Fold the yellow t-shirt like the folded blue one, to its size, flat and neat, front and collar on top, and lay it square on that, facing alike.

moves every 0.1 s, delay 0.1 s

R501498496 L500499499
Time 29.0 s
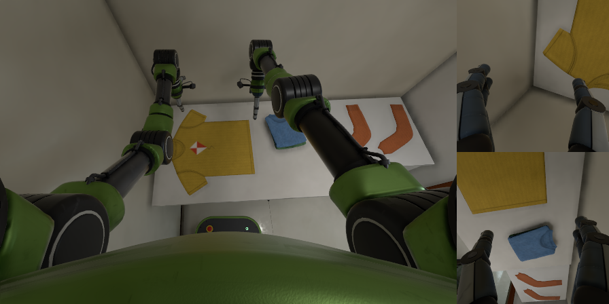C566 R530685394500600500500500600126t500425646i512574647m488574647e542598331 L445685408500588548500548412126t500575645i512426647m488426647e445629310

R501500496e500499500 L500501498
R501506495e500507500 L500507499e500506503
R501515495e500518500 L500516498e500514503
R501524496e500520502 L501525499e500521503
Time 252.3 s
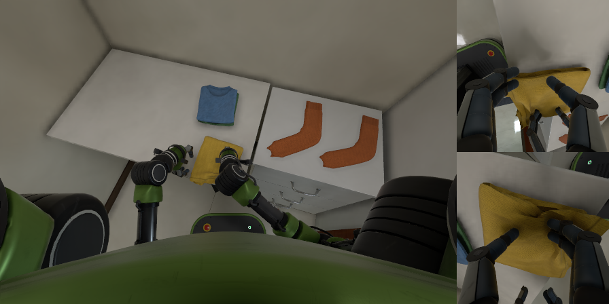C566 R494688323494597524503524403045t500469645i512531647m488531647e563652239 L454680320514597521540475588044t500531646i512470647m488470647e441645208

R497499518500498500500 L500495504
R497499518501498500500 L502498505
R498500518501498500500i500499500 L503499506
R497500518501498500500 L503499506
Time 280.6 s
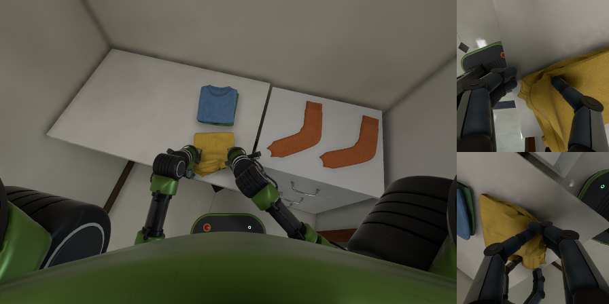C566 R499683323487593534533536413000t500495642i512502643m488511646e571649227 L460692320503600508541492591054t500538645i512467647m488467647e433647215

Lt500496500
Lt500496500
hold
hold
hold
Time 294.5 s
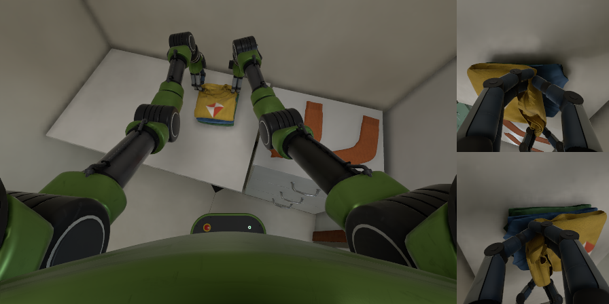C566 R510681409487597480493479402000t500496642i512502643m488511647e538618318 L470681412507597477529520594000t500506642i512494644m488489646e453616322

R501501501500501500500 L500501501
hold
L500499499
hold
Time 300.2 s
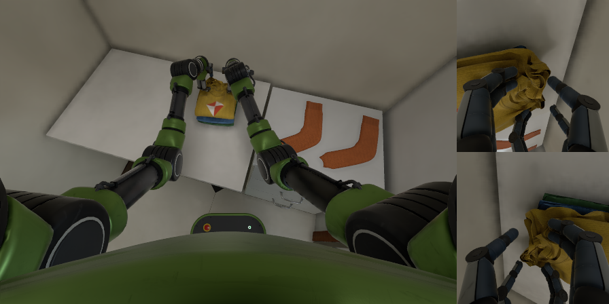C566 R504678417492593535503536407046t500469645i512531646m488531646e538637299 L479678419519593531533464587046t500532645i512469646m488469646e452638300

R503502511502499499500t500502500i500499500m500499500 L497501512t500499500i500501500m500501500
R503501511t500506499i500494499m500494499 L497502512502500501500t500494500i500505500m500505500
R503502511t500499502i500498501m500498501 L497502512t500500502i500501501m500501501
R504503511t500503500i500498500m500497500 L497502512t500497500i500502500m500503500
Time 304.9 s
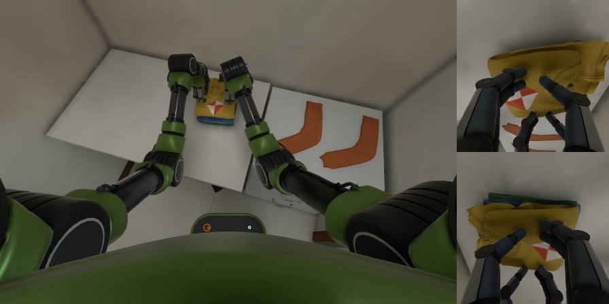C566 R502677392493600501501501400020t500481645i512518647m488517647e537639295 L474677395507600499537499593020t500519645i512482647m488482646e453641295

R500516496 L500516496
R500513498 L500513498
R500510499m500501500 L500510499
R500508499 L500507499
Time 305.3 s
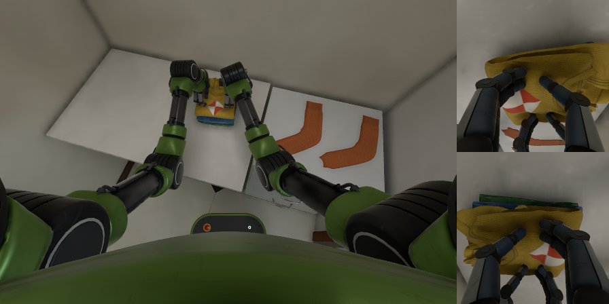C566 R502682391493600500501500400019t500481645i512517647m488517647e537640294 L474682394506600498537499593019t500519645i512483647m488482646e453642294

R501506499 L500505499
Ri500501500m500502500 L500504499t500501500i500499500
hold
Lm500500501
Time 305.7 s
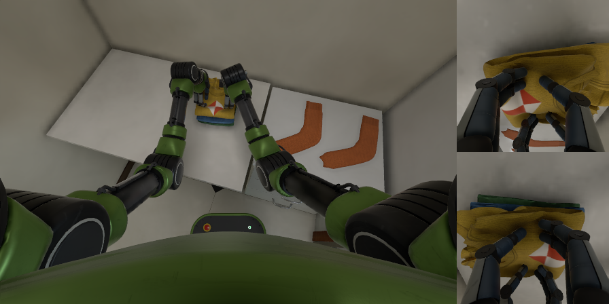C566 R495681394493600500501500400019t500481645i512517646m488517646e531638297 L468681397506600499536499593019t500519645i512483646m488482646e447640297

Rm500503501
Lt500501501i500498501
Ri500501500
Ri500502500m500503502
Rt500499501
hold
Lt500502500
Ri500501501 Li500498501
Rm500503501
R500503499 L500502499t500502501m500499500
R500501498 L500501499
R500501497 L500501497
R500501494 L500501495
R500501491m500504502 L500501492i500498501
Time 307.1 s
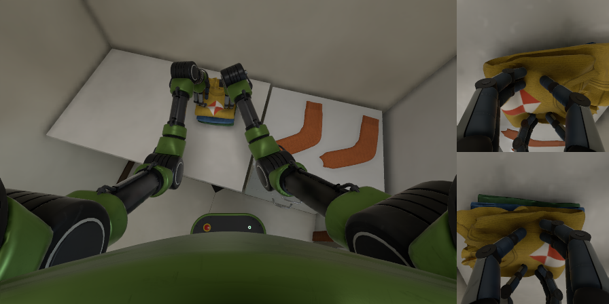C566 R495681394493600500501500400020t500481646i512518647m488518647e531638297 L468681397506600499536499593021t500520646i512482646m488482646e447640296

R500502489 L500501489
R500502488m500503501 L499501488i500497501
R500501488 L499501488t500499500
R500501490 L499501490
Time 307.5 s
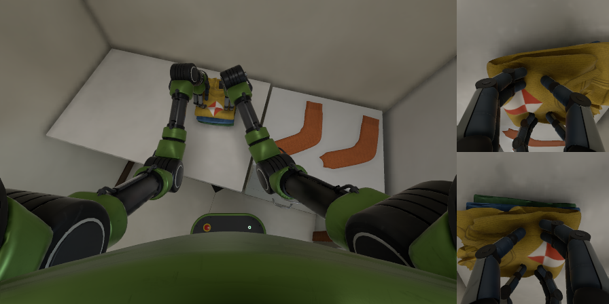C566 R501683389493600500501500400022t500480646i512518647m488519647e538641292 L474683392506600499537499593022t500521646i512482647m488482646e452643292

L500502493499500500500t500498499m500499501
Rm500502500 Lt500498499
Rt500501499 Lt500498499
Lt500498500
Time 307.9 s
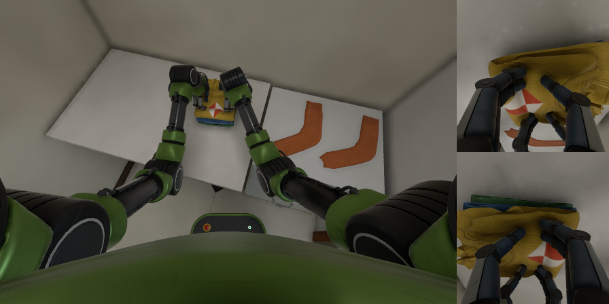C566 R501683387493600500501500400022t500480646i512518647m488519647e538642291 L474683390506600498537499593021t500520646i512482647m488483647e452644291

Rt500502499m500501500 Lt500498500
Lm500498501
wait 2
Lt500498499i500497501m500498500
hold
Rt500502500
Lt500499500
Rm500501501
Ri500502501 Lm500497500
hold
Lm500497501
Lm500498501
Lt500500501
Rm500501500 Lm500499501
Rm500501500
Rt500501500m500501500 Lt500500499
Rt500501500m500501500 Lt500500499
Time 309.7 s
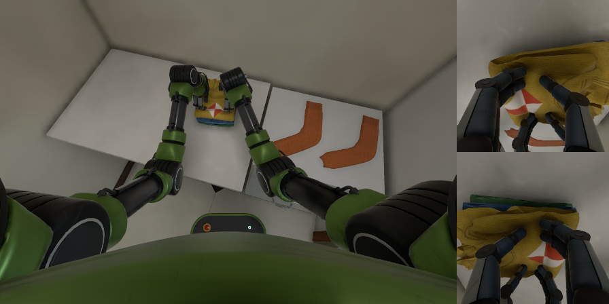C566 R501683387493600500501500400020t500481646i512518647m488518647e538642290 L474683390506600498537499593020t500519645i512482646m488482647e452644291

Rt500500501m500501500
Rt500501500m500501500 Li500498500
Rt500501500m500500501 L500501498
Rt500500499m500500501
Lm500499501
Rm500500499
Ri500501500
Rm500501500
Lt500500501m500498500
Ri500502500
R501499498i500503500 L500499498i500497501
R501497498501500500500 L500497498501500500500
R501493498t500499501i500503501m500502501 L500493498t500501500i500496501m500497500
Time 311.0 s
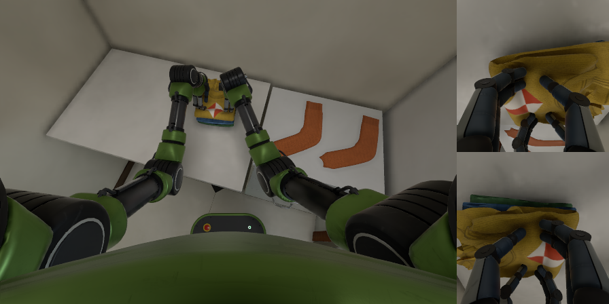C566 R501682387493600500501500400021t500481645i512519646m488518646e538642290 L474682390506600498537499593021t500519646i512481647m488482647e452644291

R500489498503500500500i500503501 L500488498502499499500t500502500
R500485498504500500500t500498500i500504500m500504500 L500485497504498499500t500503499i500496500m500496500
R500484497506500500500i500501500m500502500 L499484496505498498500i500498500m500498500
R500485493507500500500t500497500i500501500m500503500 L499485493506498498500t500502500m500498500
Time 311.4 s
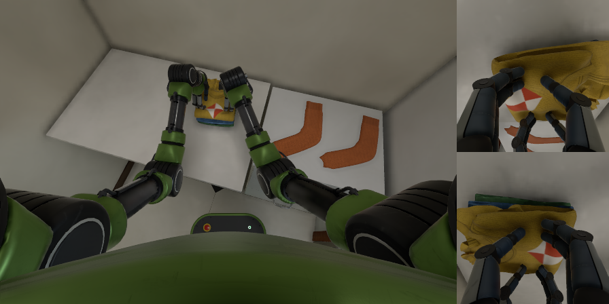C566 R501679387493600504501504400026t500479646i512522647m488521647e538643289 L474679389508600502535496593027t500522645i512478647m488478647e452645289

R500486487508500500500t500498500 L498486487507499497500
R500489482508500500500t500497500i500501500m500502500 L497489482508499497500t500502500i500499500
R500491478509500500500t500498500 L496492479509499497500m500499500
R500495476509500500500t500498500i500502500m500502500 L496495477509499497500t500502500i500498500m500498500
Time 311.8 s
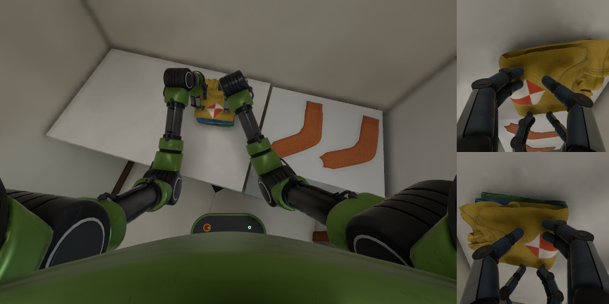C566 R501675382493599513501513401030t500476646i512522647m488523647e540647282 L473675385511599510534487593030t500524645i512477647m488477647e451648281

R500498474508500499500 L496497476508499498500
R500500474508500499500t500499500i500502500 L496500476508498498500t500502500
R500502475508500499500t500499500 L496502476508498499500m500499500
R500504477507501499500 L496504478507498499500
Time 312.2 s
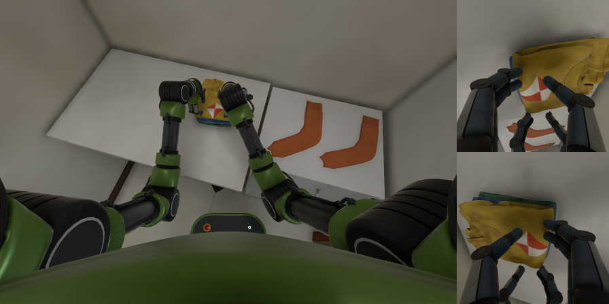C566 R501675375494597522501522403033t500474646i512524647m488524647e543651272 L471675378513597520532477592033t500526645i512476647m488476647e449652270

R500505481507501499500 L496505482507499499500
R500508485507500500500 L497508486506499498500
R500512488506500500500 L497512490506498498500
R501514491506500500500 L498514492505498498500
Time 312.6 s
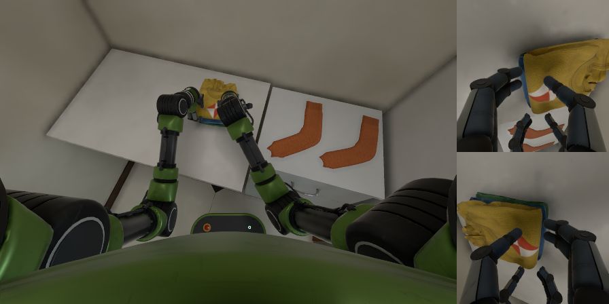C566 R495675372494595530501530405034t500474646i512525647m488524647e540651267 L464675376514595527529470591034t500526645i512476647m488475647e442652263

R500515494505500500500 L499515494505499499500
R500515496504500500500 L500514497504500499500
R500514498503500500500 L500514498504500499500
R501512499503500500500 L500512499
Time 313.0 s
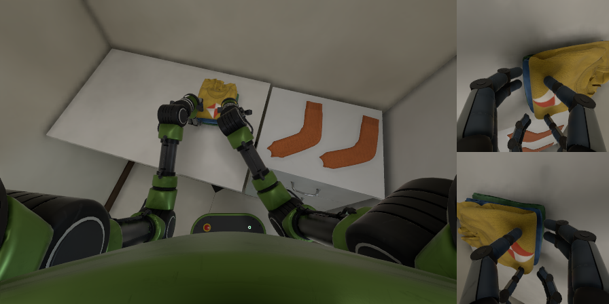C566 R495680371494594534501534406034t500474646i512525647m488524647e542652263 L464680375515594531528465590034t500526645i512476647m488475647e441653258

R501509499 L500510499
R501506499 L500506499
hold
hold
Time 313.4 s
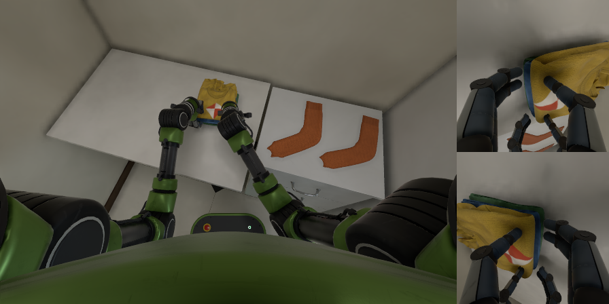C566 R495682371494593536501536407034t500474646i512525647m488524647e543652262 L464682375515593533528464589034t500526645i512476647m488475647e441653257

hold
hold
hold
hold
L500500500
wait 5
R500499500501500500500t500501499i500499499m500498499 L501499500501500500500i500501500m500501500
R500499501502500500500t500504500i500496500m500497500 L501499501t500496499i500504499m500503499
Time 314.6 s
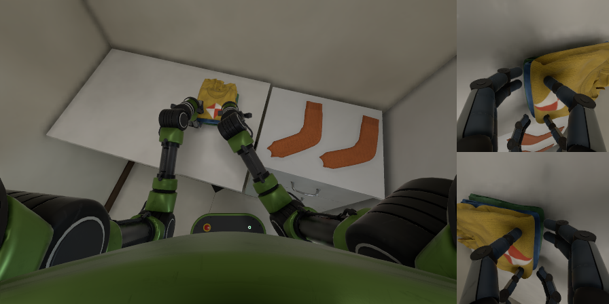C566 R495682371494593536501536407033t500474646i512524647m488524647e543652262 L463683375515593533528464589034t500526645i512476647m488475647e441653257

R500499502503500500500t500504499i500497499m500497499 L501499501502500499500t500497500i500503500m500504500
R500499502503500500500t500502500i500498500m500497500 L501499502503500499500i500503499m500502499
R500499502503500500500t500502500i500499500 L501499502503500499500t500495499i500505499m500504499
R500499502504500500500t500505499i500497499m500496499 L501499502504500499500t500496500i500504500m500504500
